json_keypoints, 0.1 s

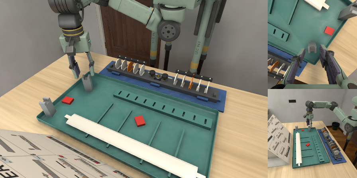R 689 -134 100, 0 0 -100, 59 -81 0, 45. Base. Camera 1009 312 468, -61 -42 -67, -55 83 -2
{"arm": {"points": [688.8, -134.7, 220.1, 670.0, -108.1, 100.1, 708.2, -160.6, 100.1]}, "base": [0.0, 0.0, 0.000]}

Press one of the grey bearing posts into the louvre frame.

{"arm": {"points": [687.7, -134.7, 205.6, 668.9, -108.1, 85.7, 707.1, -160.6, 85.6]}, "base": [-0.1, 0.1, 0.000]}
